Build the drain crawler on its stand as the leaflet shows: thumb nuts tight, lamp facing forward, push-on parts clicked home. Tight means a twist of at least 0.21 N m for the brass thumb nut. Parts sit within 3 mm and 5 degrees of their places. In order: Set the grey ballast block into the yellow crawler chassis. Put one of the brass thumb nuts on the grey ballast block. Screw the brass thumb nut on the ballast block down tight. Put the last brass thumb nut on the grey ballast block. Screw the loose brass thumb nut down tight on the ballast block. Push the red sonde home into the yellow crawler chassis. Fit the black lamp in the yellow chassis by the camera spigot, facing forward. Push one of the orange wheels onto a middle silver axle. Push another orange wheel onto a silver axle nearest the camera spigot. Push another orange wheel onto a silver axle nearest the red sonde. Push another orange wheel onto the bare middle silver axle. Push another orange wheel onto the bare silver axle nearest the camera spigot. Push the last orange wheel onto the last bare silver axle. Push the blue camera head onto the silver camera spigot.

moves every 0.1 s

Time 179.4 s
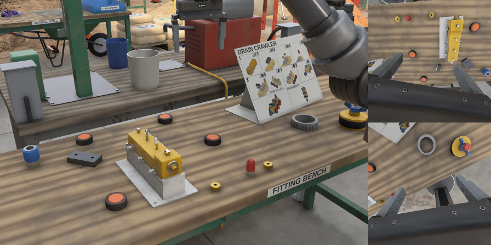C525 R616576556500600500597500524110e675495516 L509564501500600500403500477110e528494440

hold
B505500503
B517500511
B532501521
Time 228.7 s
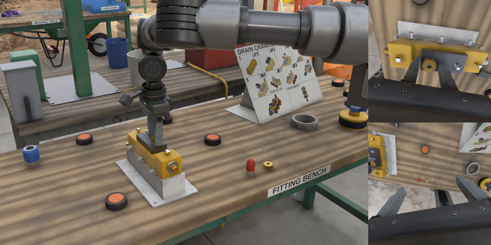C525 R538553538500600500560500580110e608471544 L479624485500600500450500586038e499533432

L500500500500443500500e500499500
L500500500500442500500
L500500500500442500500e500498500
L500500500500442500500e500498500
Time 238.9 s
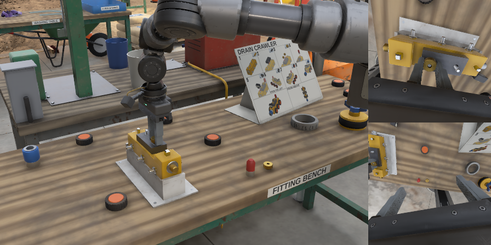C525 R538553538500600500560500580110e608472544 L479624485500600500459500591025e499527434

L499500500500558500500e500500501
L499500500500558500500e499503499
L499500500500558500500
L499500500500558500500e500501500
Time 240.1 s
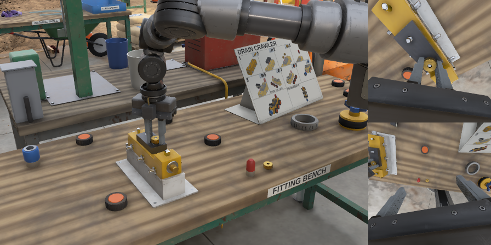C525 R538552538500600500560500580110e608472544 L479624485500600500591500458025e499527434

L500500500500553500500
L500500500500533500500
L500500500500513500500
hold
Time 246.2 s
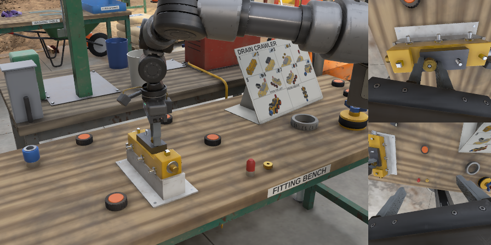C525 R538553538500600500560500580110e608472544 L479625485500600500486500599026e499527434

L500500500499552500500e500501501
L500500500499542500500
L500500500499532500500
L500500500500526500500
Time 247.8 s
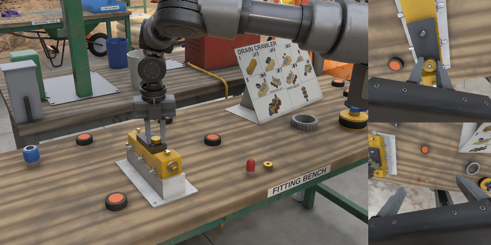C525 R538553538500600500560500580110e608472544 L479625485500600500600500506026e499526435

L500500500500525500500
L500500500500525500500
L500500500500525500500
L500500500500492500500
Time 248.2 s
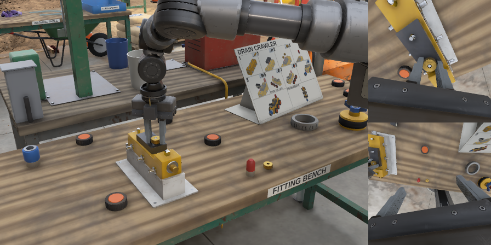C525 R538553538500600500560500580110e608471544 L479625485500600500598500478027e499527435

hold
L500500500500488500500
hold
hold
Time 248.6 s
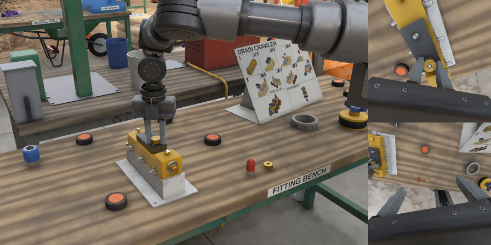C525 R538553538500600500560500580110e608471544 L479625485500600500599500489026e499528434

L500500500500500500514
hold
hold
hold
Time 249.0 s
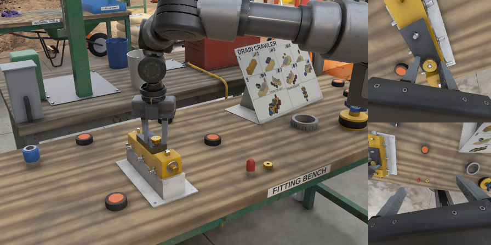C525 R538553538500600500560500580110e608471544 L479625485500600500599500489040e499528434

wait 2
L501498500
L501494500
L502488501
L506481501
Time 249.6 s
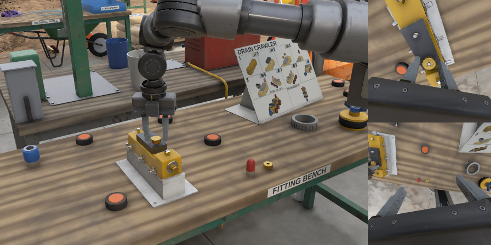C525 R538553538500600500560500580110e608471544 L479622485500600500599500489040e499526434

L515477503499499499516
L528476505499497499500
L541481507499496499500
L552490509499496499500
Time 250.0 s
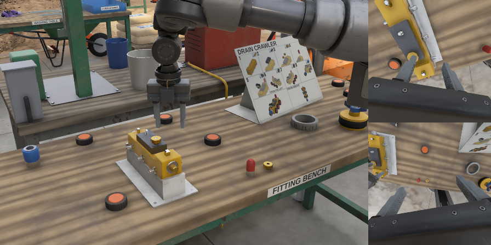C525 R538553538500600500560500580110e608471544 L489614487501600499600499493056e500521432

L560499510499495498500e502496512
L564506511499495498500
L564510510499494499500
L564513510499494499500
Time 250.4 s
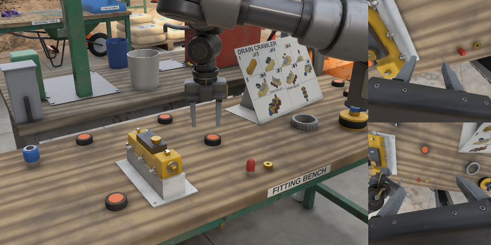C525 R538553538500600500560500580110e608472544 L514615491502600498600498500056e501521439

L564515510500493499500
L566517511500493500500
L566521511500492500500e512515555
L563525512501491501500
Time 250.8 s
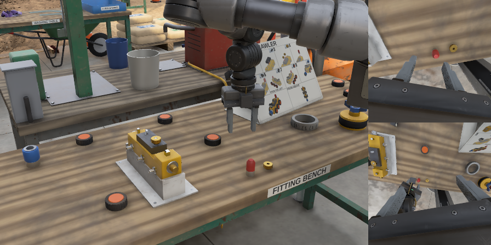C525 R538553538500600500560500580110e608471544 L540622496502600498600498509056e503526456

L556530511501491501500
L548535510501492501500
L535538507501493501500
L522537504501494501500
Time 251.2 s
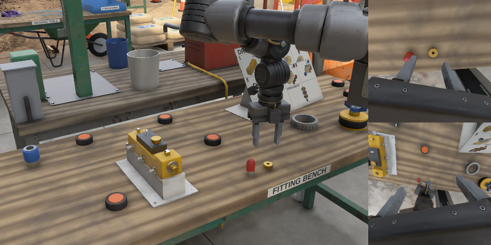C525 R538553538500600500560500580110e608471544 L560638500500600499598500522056e511539477

L512530501
L504521501
L501512500
L500505500
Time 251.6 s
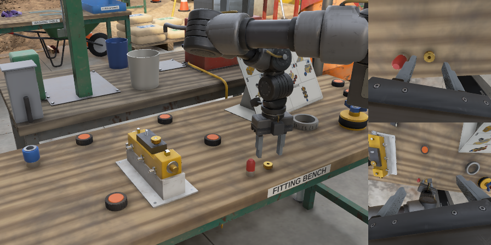C525 R538553538500600500560500580110e608471544 L562646500500600500597500523056e513549480

hold
hold
L500505500
L500512499
L500519499501500499500
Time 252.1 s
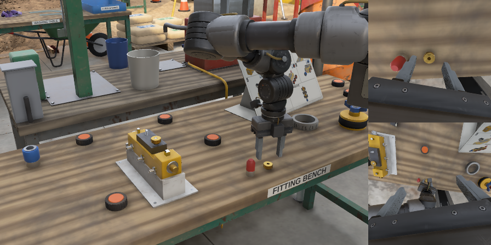C525 R538553538500600500560500580110e608471544 L562648500500600500597500523056e513551480

L499522499
L499518499
L500512500e502507501
L501506501e502503502
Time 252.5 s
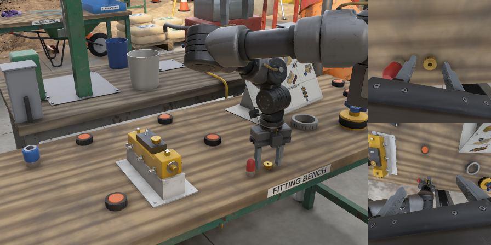C525 R537553538500600500560500580110e608471544 L562655500501600500597499523056e513557478

hold
L500500500
hold
hold
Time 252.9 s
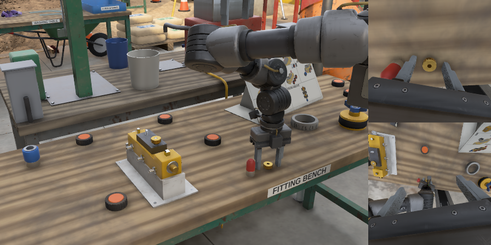C525 R538553538500600500560500580110e608471544 L562656500501600501597499523056e513558478

hold
L500499500500500500460
L500499500500500500460
L500500500500500500460
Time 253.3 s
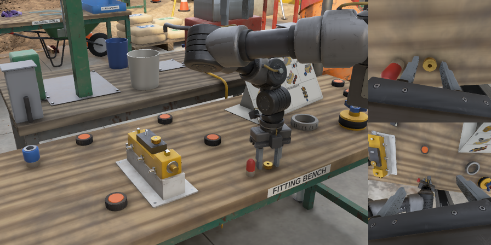C525 R538553538500600500560500580110e608471544 L562655500501600501597499523039e513557478

L500500500500500500461
hold
hold
hold
L500496500
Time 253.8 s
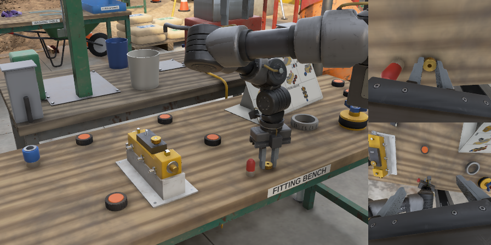C525 R538553538500600500560500580110e608471544 L562655500501600501597499523026e513557478

L500491500500499500500
L500482500500496500500
L499475500501491499500
L497469501501485498500
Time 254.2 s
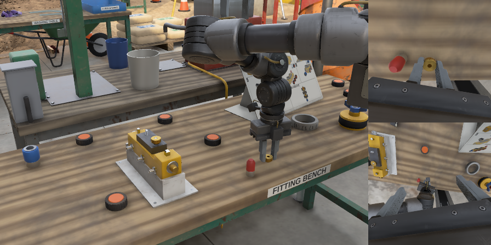C525 R538553538500600500560500580110e608471544 L562647500501600502595498532026e512552478

L494466502501478497500
L489464502502470496500
L484464502502463494500e485468471
L479465502502460493500
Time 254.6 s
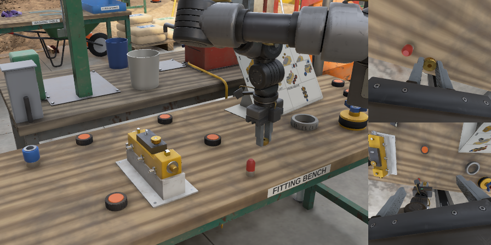C525 R538553538500600500560500580110e608471544 L557633501506600506572491569026e507541469

L475467503501460493500
L471469502500460493500
L469472503499460493500
L467474502498459493500
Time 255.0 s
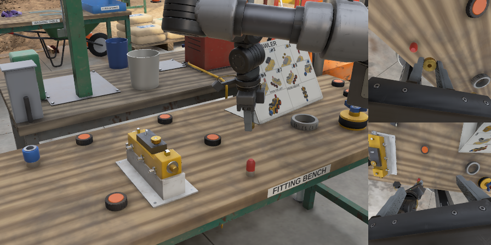C525 R538553538500600500560500580110e608471544 L547622502511599511530487595026e501531453

L466477501497459493500e495483466
L466479501497461494500
L467481500496463494500
L465482500495461495500
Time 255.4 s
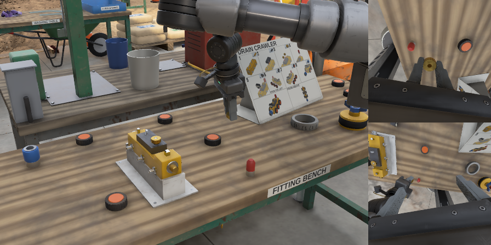C525 R538553538500600500560500580110e608471544 L531613502514598513467492594026e500526440

L464483500495460495500
L463485499495460495500
L463486499494460495500
L463487499494459496500e501493493
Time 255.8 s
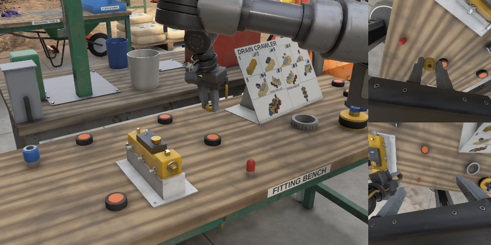C525 R538553538500600500560500580110e608471544 L516606501514598513421503562026e500524434

L464488499494460497500e501493497
L464490498494461497500e502490499
L465492498494462498500e503487503
L464494498493461498500e502492505
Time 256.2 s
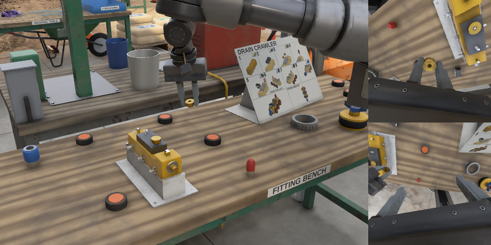C525 R538553538500600500560500580110e608471544 L501603500511599511401510511026e501520433

L463496498493460499500e502493508
L462498498493459499500e503491511
L463500497494459500500e502495513
L465504497494459501500e501502513
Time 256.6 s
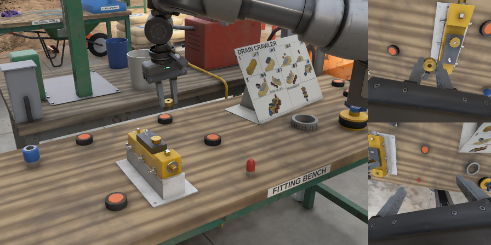C525 R538553538500600500560500580110e608471544 L486602499507599507412510454026e501517438

L467508497494459502500e501503516
L469513498495460502500e501506518
L473516498495461502500e500511517
L480521498496467502500e499516514
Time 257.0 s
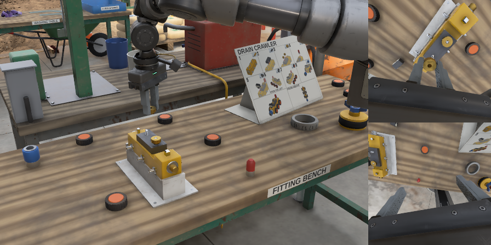C525 R538553538500600500560500580110e608471544 L474608498503600502449503414026e502520445

L487522499497474502500
L493523499498483502500
L497520499499489502500
L499515500
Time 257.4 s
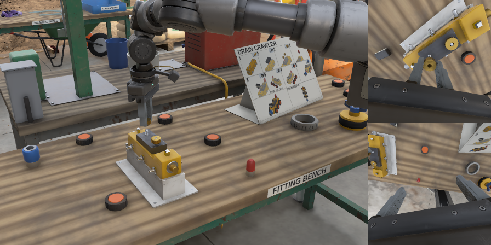C525 R538553538500600500560500580110e608471544 L471617498500600500470500405026e501527448

L500509500500498500500
L500504500
hold
hold
L501500500
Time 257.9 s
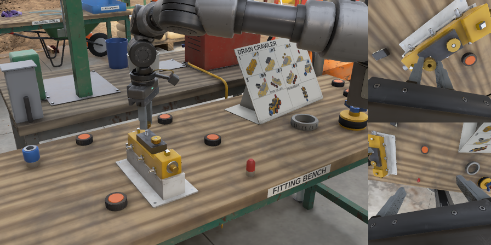C525 R538553538500600500560500580110e608471544 L471618498500600500471500404026e501529448

L501501500
L501503500
L500505500
L500505500
